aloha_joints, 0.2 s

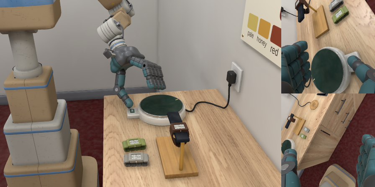R joints 50 3 83 39 -102 97, 643 19 302, 22 58 -79, 47 -77 -43, 156, tips 0 -96 181, 43 93 184, 14 93 184, -14 93 184, -43 93 184. L joints -29 35 129 -4 -59 86, 375 480 95, 66 37 -65, -20 -76 -62, 98, tips 0 63 180, 43 -60 184, 14 -60 184, -14 -60 184, -43 -60 184. Torso joints 650. Camera 1292 388 568, -88 8 -46, 10 99 -2
[-0.513, 0.614, 2.246, -0.069, -1.024, 1.498, 0.63, 0.000, 0.063, 0.180, 0.043, -0.060, 0.184, 0.014, -0.060, 0.184, -0.014, -0.060, 0.184, -0.043, -0.060, 0.184, 0.878, 0.047, 1.440, 0.689, -1.777, 1.686, 1.00, 0.000, -0.096, 0.181, 0.043, 0.093, 0.184, 0.014, 0.093, 0.184, -0.014, 0.093, 0.184, -0.043, 0.093, 0.184, 0.650]

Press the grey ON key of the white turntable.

[-0.393, 0.615, 2.299, 0.022, -1.237, 1.319, 0.48, 0.000, 0.051, 0.181, 0.043, -0.050, 0.184, 0.014, -0.050, 0.184, -0.014, -0.050, 0.184, -0.043, -0.050, 0.184, 0.879, 0.048, 1.437, 0.690, -1.775, 1.685, 1.00, 0.000, -0.096, 0.181, 0.043, 0.093, 0.184, 0.014, 0.093, 0.184, -0.014, 0.093, 0.184, -0.043, 0.093, 0.184, 0.650]
